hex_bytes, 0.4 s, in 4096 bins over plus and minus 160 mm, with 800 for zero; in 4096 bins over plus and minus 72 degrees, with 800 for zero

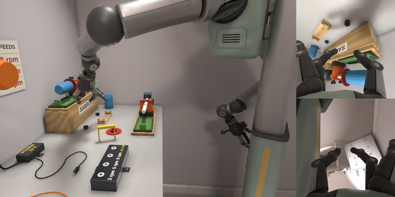R 562 524 914, 60 78 -19, 46 -14 88, 25, tips 0 -22 145, 23 102 129, 0 21 146, -23 101 131. L -324 255 888, -33 85 41, -79 -1 -62, 41, tips 0 30 145, 23 -102 130, 0 -28 147, -23 -100 131. Base. Camera 1241, 0 27 96, 100 1 0

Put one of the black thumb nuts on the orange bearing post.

8007FC7FE800800800CD8800800800800800800800800800800800800A08833B647FF7FD7A3AD9800800800800800800800800800800800800800800800
